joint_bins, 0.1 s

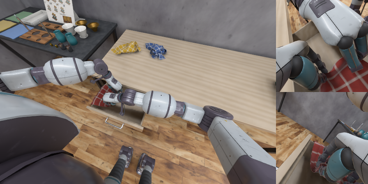R joints 70 14 -94 108 39 -36 10, 363 327 765, -1 29 -96, 0 96 29, 0, tips 17 52 151, 33 66 154, 5 69 155. L joints 46 71 -51 117 81 -62 -54, 469 332 766, -1 24 -97, -1 97 24, 0, tips 23 -52 151, 33 -68 154, 6 -65 152. Torso joints 483. Base. Head 20 60. Camera 176 23 1430, 47 17 -87, 34 -94 0

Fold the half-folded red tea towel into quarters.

126 132 127 128 127 134 126 0 128 128 128 128 128 128 128 128 128 129 124 126 128 122 125 132 0 128 128 128 128 128 128 128 128 128 128 128 128 128 128 128
